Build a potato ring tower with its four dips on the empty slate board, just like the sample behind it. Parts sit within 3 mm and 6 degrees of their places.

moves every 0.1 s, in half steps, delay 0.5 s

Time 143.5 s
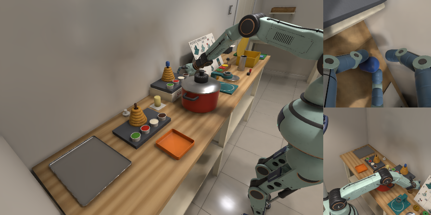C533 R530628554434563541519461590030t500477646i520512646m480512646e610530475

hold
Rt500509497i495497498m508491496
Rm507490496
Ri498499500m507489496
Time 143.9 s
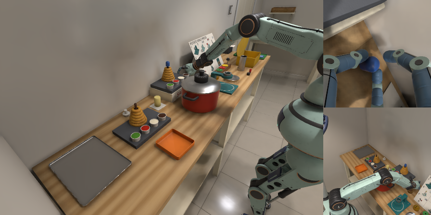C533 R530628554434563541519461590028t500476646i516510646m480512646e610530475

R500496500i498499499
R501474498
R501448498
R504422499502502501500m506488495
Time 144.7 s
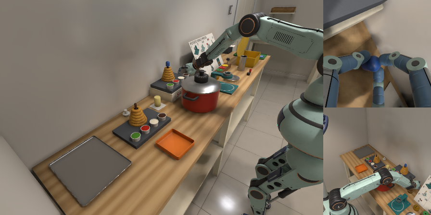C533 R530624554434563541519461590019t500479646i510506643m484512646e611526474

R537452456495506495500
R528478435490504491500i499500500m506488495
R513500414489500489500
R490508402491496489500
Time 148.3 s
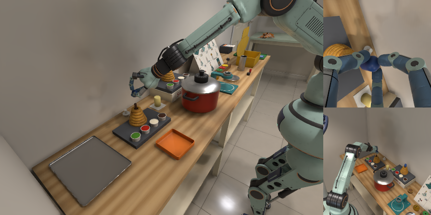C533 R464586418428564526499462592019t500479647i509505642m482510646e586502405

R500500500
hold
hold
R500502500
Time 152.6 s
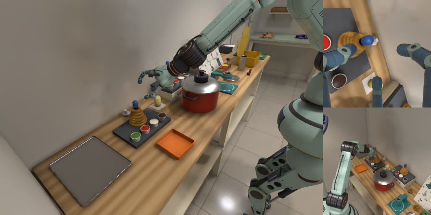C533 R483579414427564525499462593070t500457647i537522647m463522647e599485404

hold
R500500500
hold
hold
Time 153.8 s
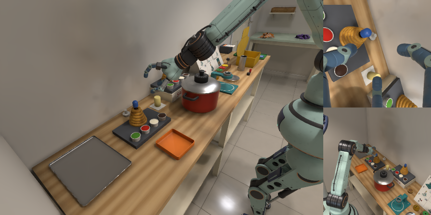C533 R487575415428564525499462592070t500457647i537522647m463522647e603482404

done
